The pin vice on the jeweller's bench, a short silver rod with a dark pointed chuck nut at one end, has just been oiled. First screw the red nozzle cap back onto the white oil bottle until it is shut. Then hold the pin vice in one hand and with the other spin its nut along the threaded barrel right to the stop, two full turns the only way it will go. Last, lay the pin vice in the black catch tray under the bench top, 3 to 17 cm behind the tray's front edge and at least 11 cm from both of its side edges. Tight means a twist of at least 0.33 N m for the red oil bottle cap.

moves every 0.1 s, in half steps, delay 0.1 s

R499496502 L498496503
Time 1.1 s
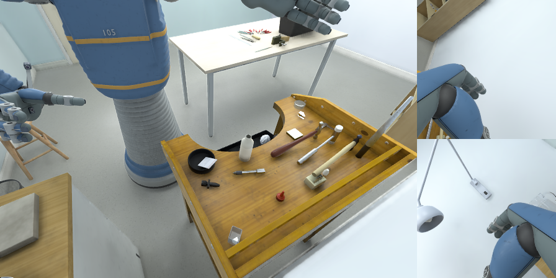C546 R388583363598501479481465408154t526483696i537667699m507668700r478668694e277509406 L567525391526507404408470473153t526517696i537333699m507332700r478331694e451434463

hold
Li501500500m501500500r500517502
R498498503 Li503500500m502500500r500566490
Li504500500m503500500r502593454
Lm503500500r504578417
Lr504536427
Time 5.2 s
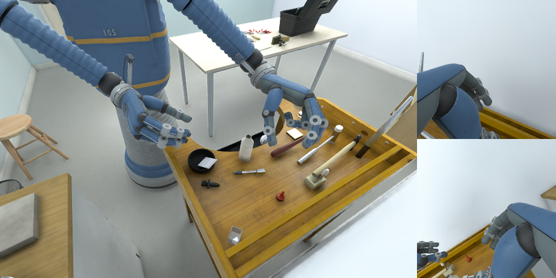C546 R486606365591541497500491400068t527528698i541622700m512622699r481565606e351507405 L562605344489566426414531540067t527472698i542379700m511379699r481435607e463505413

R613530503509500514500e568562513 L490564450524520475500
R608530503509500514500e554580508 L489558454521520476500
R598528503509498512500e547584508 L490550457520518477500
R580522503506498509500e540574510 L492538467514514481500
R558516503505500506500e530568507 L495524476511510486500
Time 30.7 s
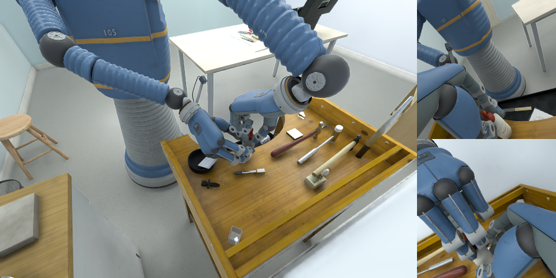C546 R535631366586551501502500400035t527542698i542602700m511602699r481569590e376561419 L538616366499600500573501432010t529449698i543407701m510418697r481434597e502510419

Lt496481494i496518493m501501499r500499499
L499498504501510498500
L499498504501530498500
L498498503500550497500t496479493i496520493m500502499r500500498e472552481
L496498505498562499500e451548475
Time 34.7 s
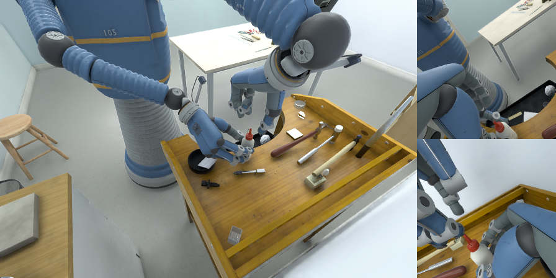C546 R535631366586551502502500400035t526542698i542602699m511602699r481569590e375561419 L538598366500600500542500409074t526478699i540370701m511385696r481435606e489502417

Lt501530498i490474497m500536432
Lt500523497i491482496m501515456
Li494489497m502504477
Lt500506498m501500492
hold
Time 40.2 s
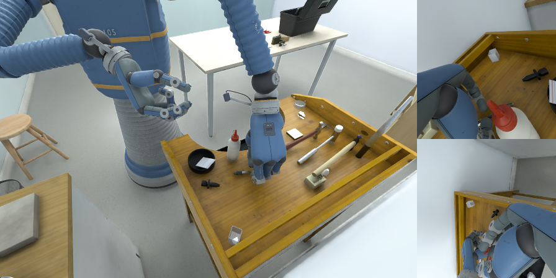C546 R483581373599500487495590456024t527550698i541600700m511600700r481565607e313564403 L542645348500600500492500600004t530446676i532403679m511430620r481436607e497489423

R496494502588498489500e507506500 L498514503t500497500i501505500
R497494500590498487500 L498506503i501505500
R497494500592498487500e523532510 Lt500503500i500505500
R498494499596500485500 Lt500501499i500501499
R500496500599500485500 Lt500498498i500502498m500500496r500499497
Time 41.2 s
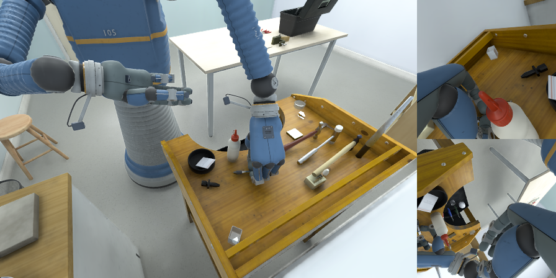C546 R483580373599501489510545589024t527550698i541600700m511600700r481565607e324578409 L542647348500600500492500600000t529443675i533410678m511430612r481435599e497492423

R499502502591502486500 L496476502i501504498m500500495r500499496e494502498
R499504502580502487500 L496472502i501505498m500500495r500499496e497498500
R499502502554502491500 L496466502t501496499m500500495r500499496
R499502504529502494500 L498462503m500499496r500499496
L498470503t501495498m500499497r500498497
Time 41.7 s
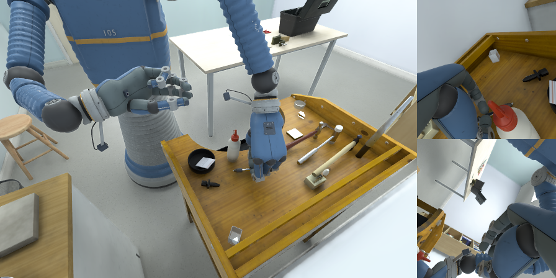C546 R483580372599500489511492599024t527550698i541600700m511600700r481565607e332587415 L542642348500600500492500600000t530442676i533410679m511430604r481433592e496488424

R498500503 L498480503m500498498r500498498
L496490502
hold
hold
hold
L496478505497500500500t501494498i501507497
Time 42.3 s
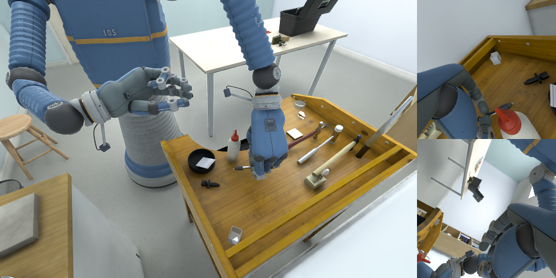C546 R483581372599500488512491599024t527550698i541600700m511600700r481565607e332588415 L542640348500600500492500600000t530441676i533410679m511428602r481431590e496486424

L495454506494500501500t501491496i502510495
L493422510489502502500t501490496
L492396511486502505500
L490380513484504505500m500500499
L489370514482504507500
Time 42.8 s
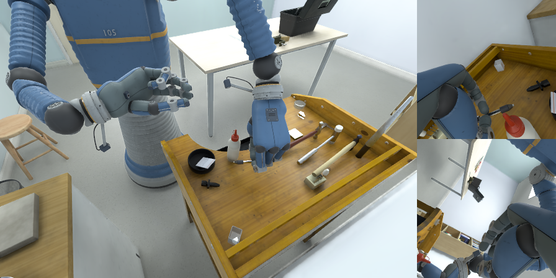C546 R483581372599500488512492599024t527550698i541600700m511600700r481565607e332588415 L542627349499600493493507599000t529441675i534410679m511428602r481431590e496474430

L482370521480506507500
L472372527476506509500
L457380540472508511500e511434558
L444390551469508512500e514442558
L430406563466510512500
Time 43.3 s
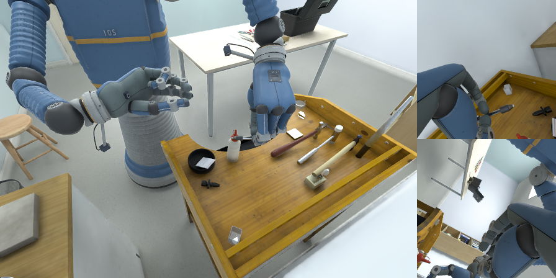C546 R483581372599500488512492599024t527550698i541600700m511600700r481565607e332588415 L537601353494596474496526597000t529441675i534410679m511428601r481431590e496456444

L420420570463510512500
L416434572462510514500
L419442567465510514500
L435456553473508512500
L451468538482508511500
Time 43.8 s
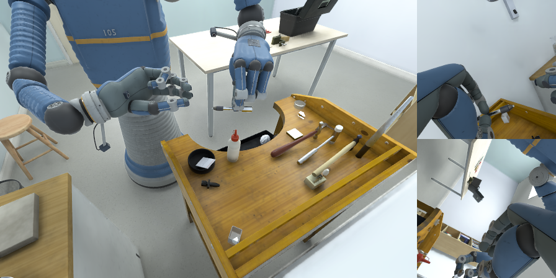C546 R483581373599500488512492599024t527550698i541600700m511600700r481565607e332588415 L522585364488586451499549587000t529441675i534410679m511428601r481431590e500448454

L469482522
hold
hold
hold
hold
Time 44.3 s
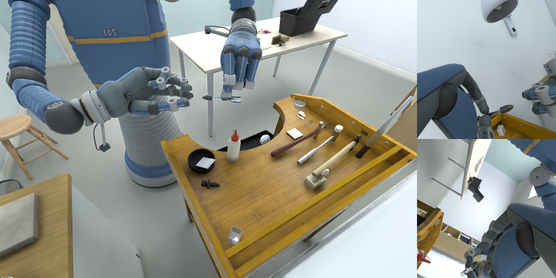C546 R483581372599500488512492599024t527550698i541600700m511600700r481565607e332588415 L516581368482581444499556583000t529441675i534410679m511428601r481431590e504447458

hold
R516498502t500501500i500498500m500499500 L499500502499498502500
R536498499 L500504500
R555498497 L500504500500498503500
R562500494
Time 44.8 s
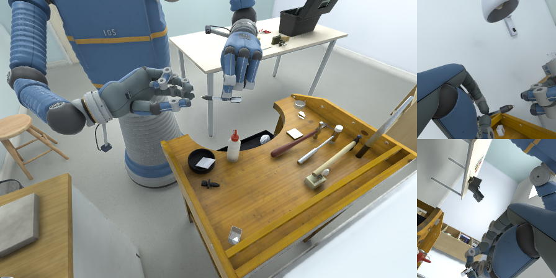C546 R487581372599499489511492599022t527551698i541598700m511599699r481565607e337586415 L516582368482581444498556583000t529441675i534410679m511428601r481431590e505448458

R556498495
R548496496
R537496498
R530496497t500505500i500496500m500496500
R520496497t500506500i500495500m500495500
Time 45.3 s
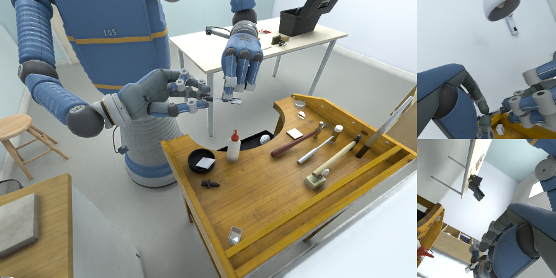C546 R498581371599499489511491599022t527551698i541598700m511599699r481565607e349581415 L516582368481581445497556583000t529441675i534410679m511428601r481431590e505448458

R510496497i500495500m500495500
Rt500505500i500495500m500495500
Rt499505500i500495500m500495500
Rt499505500i500494500m500495500 L496496502t502491497i501511495
Rt500501500i500499500m500495500
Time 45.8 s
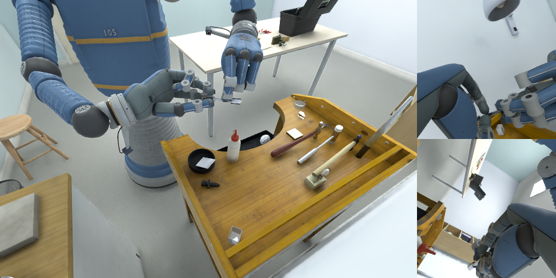C546 R501581370599500488512492599006t526559699i542591700m511590700r481565607e351580415 L516582368481581445497556583000t529441675i534410679m511428601r481431590e505448458

Rt500502499i500498499m500499500
Rt501506498i500497499m500499499r500500499
Rt501510497i499495498m500499498r500500495
Rt501508498i499496499
Rm500498499r500500495 L499496502
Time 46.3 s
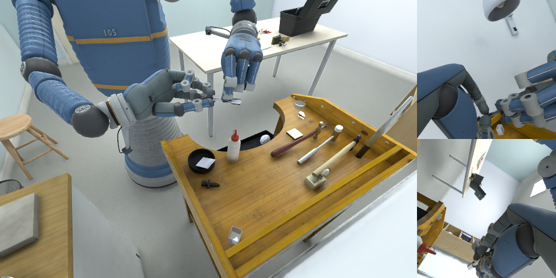C546 R501581370599500488512492599002t526560698i542589700m511588699r481565604e351580415 L516582368481581445497556583000t529441676i533411679m511428601r481431590e505448458

Rr500500495
hold
Rt501507498i499495498r500501496 L499496502498498499500
Rr500501496
Rt501508498r500501496
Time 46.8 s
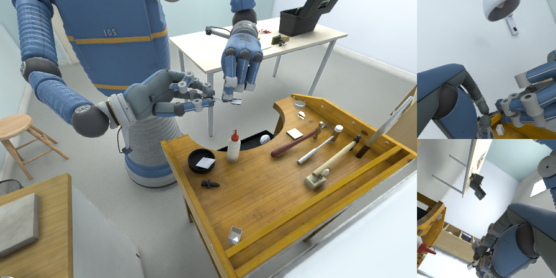C546 R501581370599500488512492599002t526561698i542589700m511588699r481565597e351580415 L516582368481581444497556583000t529441676i533411679m511428601r481431590e505448458

Rt501509497m499497499r500501496
R495496504486500502500r500501496
R495494504458500506500r500502497
R495492504424500511500m500498499r500502498
R495490504396500515500
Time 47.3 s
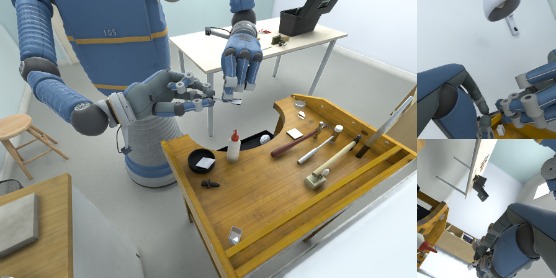C546 R501582370599500488512505599001t526561698i542589700m510587699r481568591e348577413 L516582368482581444497557582000t529441676i533411679m511428601r481431590e505448458

R494490505380500517500
R494492505371500518500
R494492505371498518500e446430462
R494492505374498518500e455426466
R494492505384498518500e469426472
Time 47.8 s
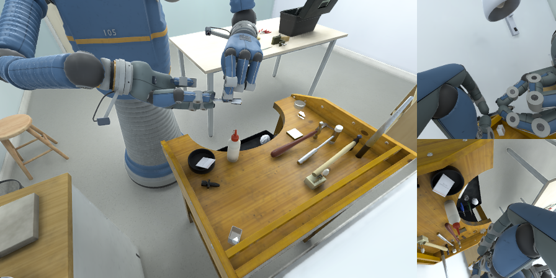C546 R501581370599499487508582557000t526562698i542589700m511587699r481568590e333564404 L516582368482581444497557582000t529441676i533411679m511428601r481431590e505449458

R495492506395498516500
R495492506406498515500e490426480
R495494506415498513500
R495494506418498513500
R495496506418500513500
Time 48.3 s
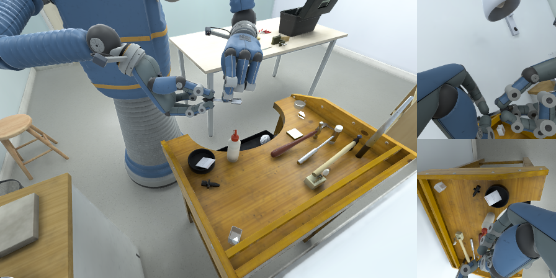C546 R501581370599499488499599486000t526562697i542589700m511588699r481568590e329551400 L516582368482581444497557582000t529441676i533411679m511428601r481431590e505448457

R497496508416500512500e516514505
R497496508414500511500e517528508
R495496506414500511500e522540511
R496496505412502511500
R496496505407502510500
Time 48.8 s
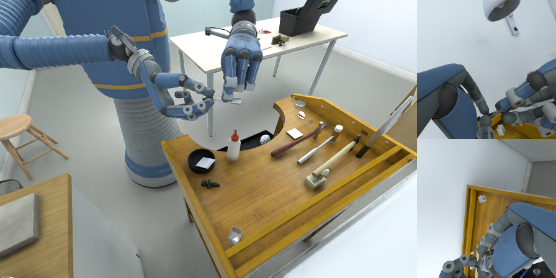C546 R501581371599501489491571430000t526562697i542589700m511588699r481568590e332556401 L516582368482581444497556582000t530442676i533411679m511428601r481431590e505448457

R496496505402502511500
R498498506399500511500e522546517
R496498505396500512500
R496500505392500511500
R495500506389500511500
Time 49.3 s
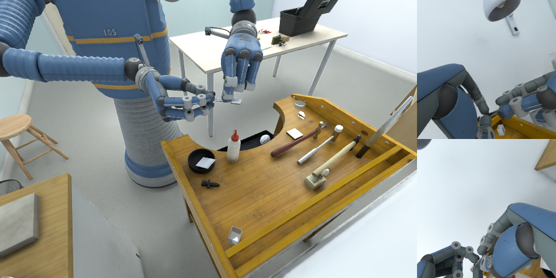C546 R501581371599501488488511401000t526562697i542589700m511588699r481568590e334562403 L516582368482581444497556582000t530442676i533411679m511428601r481431590e505448457

R497500508383500512500
R496498505379500514500
R498498503374500515500
R496498502372500517500e561482509
R496498502371500515500
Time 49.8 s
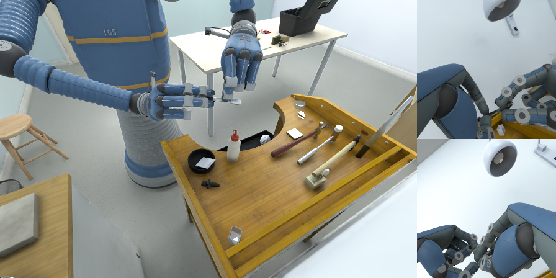C546 R501582371599500488492423437000t526562697i542589700m511588699r481568590e344560405 L516582368482581444497556582000t530442676i533411679m511428601r481431590e505448457

R496498502372500517500 Lt502491496i502511493
R496496502372500517500
R497494500372500517500
R497494500372500517500e562466517
R497492500371500518500
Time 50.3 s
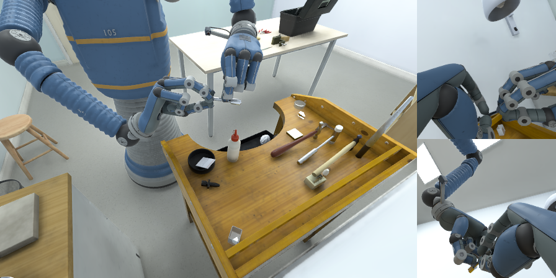C546 R501582370599499488503404529000t526562697i542588700m511588699r481569590e358552407 L516582368482581444497556582000t530442676i533411679m511428601r481431590e505448458

R496490502373500519500
R496490502373500519500
R496490502373500519500e521396496
R496492502373500519500
R494490501374500518500
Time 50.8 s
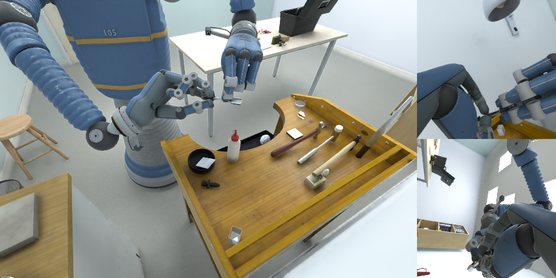C546 R501582370599499487512471595000t526562697i542588700m511588699r481569590e361529406 L516582368482581444497557582000t529442676i533411679m511428601r481431590e505448458

R494492501387498517500
R495492504406498515500
R496494505442498511500t501502499i499500499m500502499r500499503
R495494506472498507500t500492500i500508500m500509500r500498508
Rt500485501i500512501m501514501r501495512
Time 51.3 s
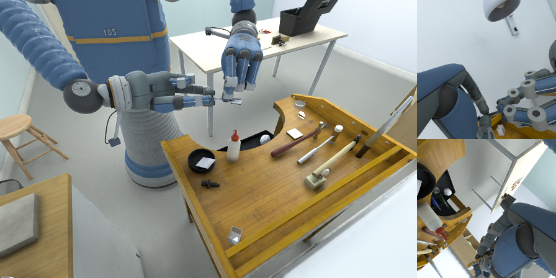C546 R501581370599499487512541590001t527562697i542589699m511589698r481568592e362503410 L516582368482581444497557582000t530442676i533411679m511428601r481431590e505448457

Rt500485501i500513501m501513502r500497511
R498498503500500500500i500508500m500507501r500499509
Rt500497500
hold
hold
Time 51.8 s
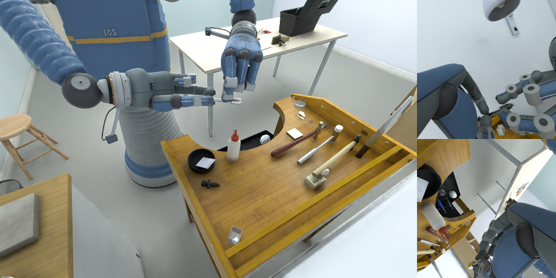C546 R501581370599500488511543590031t527546698i542603700m511603700r482564607e362503410 L516582368482581444497556582000t530442676i533411679m511428601r481431590e505448457

hold
R496496502528500496500e503562490
R496496502558500493500
R496498502591500489500
R496500502612500484500
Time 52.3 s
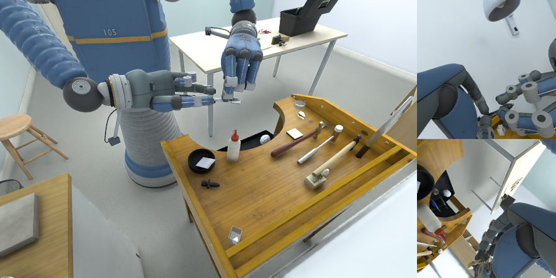C546 R501581370599501488512524596031t526546698i542603700m511603700r482565607e362513408 L516582368482581444497557582000t530442676i533411679m511428601r481431590e505448457

R496500505624500481500
R495500506628502479500e504684505
R495498506628504479500e491660508
R494498505628504479500
R493498502628504479500
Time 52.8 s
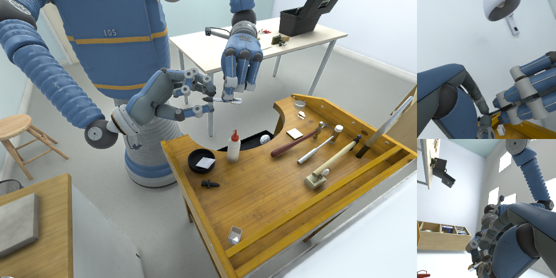C546 R501581371599502489510437577031t526546698i542603700m511603700r482565607e360543407 L516582368482581444497557582000t530442676i533411679m511428601r481431590e505448458

R493498502628504479500t500503500i500497500m500497500
R495498504628504479500t500504499i499499500m500498499r500500499e463578502
R495498504628502479500t500503500i500497500m500498500
R495496504628502479500t500503500i500499500m500499500
R495496504627500481500t500500501e450554500
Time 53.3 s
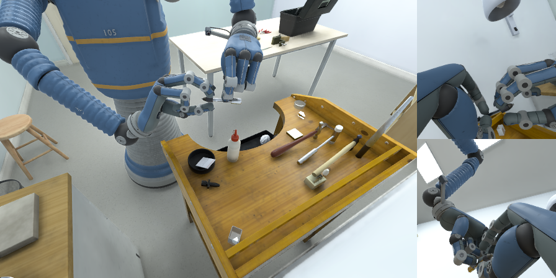C546 R501582370599501488500400491026t527550698i542601700m511601700r482565606e350557406 L516582368482581444497557582000t530442676i533411679m511428601r481431590e505448458

R496496505629500482500r500500501
R496496505628500483500t500499500
R497494508623500483500
R497494508618500483500e464524501
R497494508615498484500e470518500
